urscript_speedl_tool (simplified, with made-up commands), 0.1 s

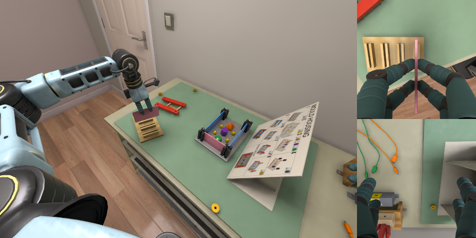R 473 329 104, 0 100 0, -76 0 65, 112, tips 19 -66 131, 19 66 131, -19 66 131, -19 -66 131. L -142 409 462, 13 99 6, 41 1 -91, 0, tips 19 6 130, 19 -7 131, -19 -7 130, -19 7 130. Base. Head 27 45. Camera 603, 0 71 71, 100 0 0

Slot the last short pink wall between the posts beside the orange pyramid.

right: speedl(in_tool([0.000, 0.000, 0.000, 0.00, 0.00, 0.00]), a=5)
right: rq_move(0)
right: set_thumb([0.000, 0.000, 0.000])
right: set_index([0.000, 0.000, 0.000])
right: set_middle([0.000, 0.000, 0.000])
right: set_ring([0.000, 0.000, 0.000])
left: speedl(in_tool([0.000, 0.000, 0.000, 0.00, 0.00, 0.00]), a=5)
left: rq_move(255)
left: set_thumb([0.000, 0.000, 0.000])
left: set_index([0.000, 0.000, 0.000])
left: set_middle([0.000, 0.000, 0.000])
left: set_ring([0.000, 0.000, 0.000])
set_base([0.000, 0.000, 0.00])
set_head([0.00, 0.00])
